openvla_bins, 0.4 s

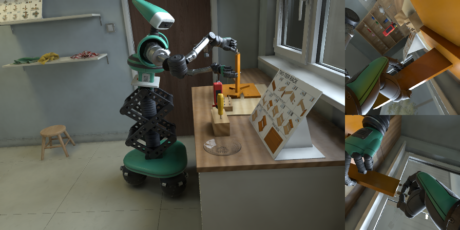R 417 -403 1625, 90 43 -8, 26 -37 89, 0, tips 18 36 106, 19 54 107, 7 43 68, -10 41 61, -21 40 55. L 428 -271 1691, 86 10 -50, 50 -35 79, 54, tips 15 -11 124, 24 -80 126, 6 -80 125, -10 -43 56, -22 -42 51. Base. Camera 1291, -9 -93 -36

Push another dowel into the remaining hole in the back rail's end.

128 130 129 128 128 128 0 128 128 128 128 128 128 128 128 128 128 128 128 128 128 128 128 128 128 128 128 128 104 128 128 128 128 128 128 128 128 128 128 128 128 128 128 128 128 128 128
